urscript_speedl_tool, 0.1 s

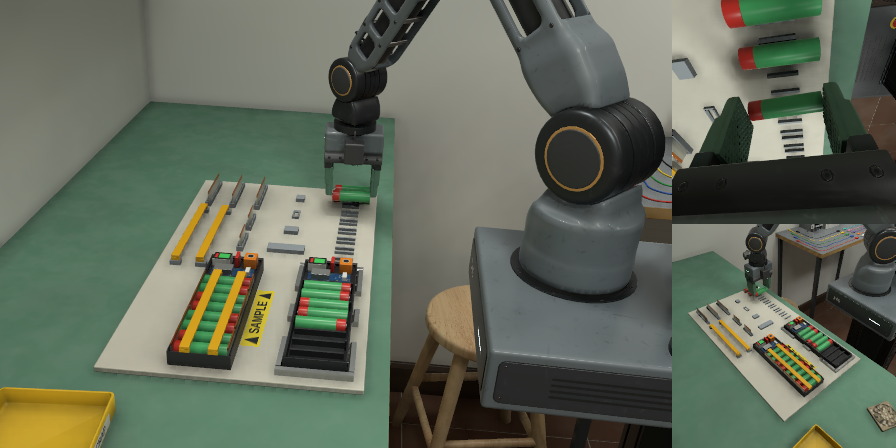R 50 502 1140, 0 100 0, 100 0 -2, 64. Base. Camera 559, 2 45 89, 100 -5 0

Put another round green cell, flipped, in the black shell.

speedl(in_tool([-0.173, -0.040, -0.068, 0.01, 0.01, -1.27]), a=5)
rq_move(109)
set_base([0.000, 0.000, 0.00])
